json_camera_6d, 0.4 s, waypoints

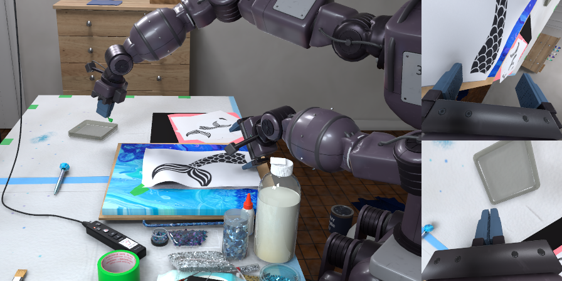R -320 -88 1482, -35 80 48, 46 -30 84, 2. L 86 16 1287, -42 32 85, -31 -93 20, 94. Camera 607, 3 -92 -39
{"right": {"position": [-0.320, -0.088, 1.482], "rotation": [-0.817, -0.513, 0.262, 0.457, -0.301, 0.837], "gripper": 0.002}, "left": {"position": [0.086, 0.016, 1.287], "rotation": [-0.850, 0.180, -0.495, -0.312, -0.930, 0.197], "gripper": 0.094}}

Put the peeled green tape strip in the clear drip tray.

{"right": {"position": [-0.355, -0.097, 1.533], "rotation": [-0.836, -0.546, 0.044, 0.282, -0.360, 0.889], "gripper": 0.000}, "left": {"position": [0.085, 0.016, 1.287], "rotation": [-0.849, 0.180, -0.497, -0.313, -0.929, 0.198], "gripper": 0.094}}
